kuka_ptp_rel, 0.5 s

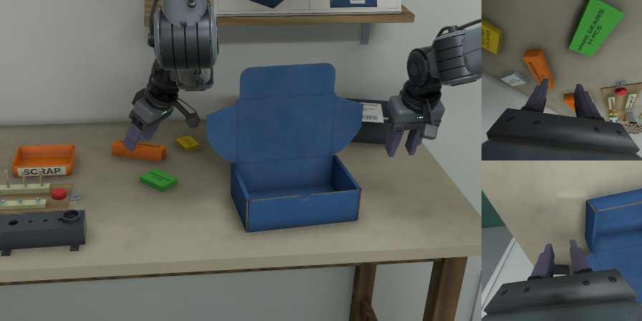R joints -51 19 -24 115 23 -41 9, 137 -200 151, 34 0 -94, -2 100 0, 32. L joints -8 -1 -9 74 37 -42 27, 402 304 79, 33 36 -87, -75 66 -1, 50. Torso joints 727. Base. Camera -969 351 746, 87 -18 -47, -19 -98 2

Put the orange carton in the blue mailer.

R: PTP_REL {A1 -0.12, A2 -0.01, A3 -0.07, A4 -0.02, A5 0.08, A6 0.09, A7 -0.02}
L: PTP_REL {A1 18.62, A2 -5.66, A3 0.22, A4 -26.65, A5 7.08, A6 1.23, A7 13.03}
